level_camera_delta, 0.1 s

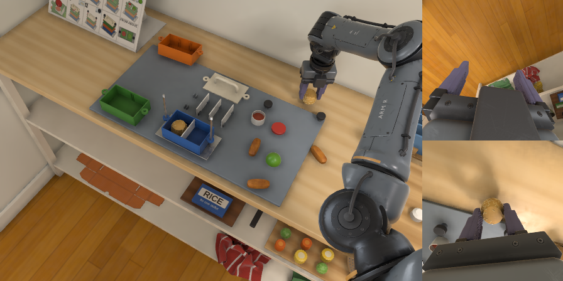R 335 898 809, 0 100 1, 100 0 -2, 44. L -18 1023 -24, 0 100 0, -32 0 95, 94. Base. Camera 1794, 2 82 57, 100 -2 0

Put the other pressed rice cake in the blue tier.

R479481491500514500498 L500500500 B500500500
